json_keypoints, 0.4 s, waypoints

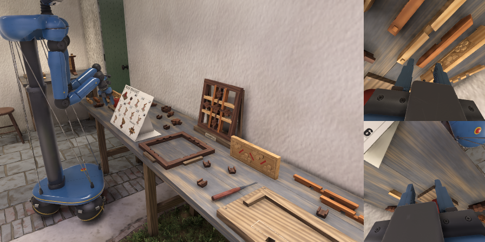R 363 -52 112, 25 15 -96, -90 41 -17, 44. L 366 379 111, 26 14 -96, 60 75 28, 44. Base. Camera 247 -2099 714, 30 88 -36, 94 -33 -1
{"right": {"points": [333.1, -69.6, 226.8, 391.7, -64.8, 117.4, 334.5, -38.8, 106.5]}, "left": {"points": [334.9, 361.3, 225.5, 384.9, 402.5, 119.6, 346.6, 354.9, 102.0]}, "base": [0.0, 0.0, 0.000]}

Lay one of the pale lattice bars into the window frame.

{"right": {"points": [333.3, -69.4, 205.2, 391.9, -64.7, 95.8, 334.7, -38.6, 84.9]}, "left": {"points": [335.2, 361.4, 203.1, 385.2, 402.5, 97.2, 346.8, 355.0, 79.7]}}
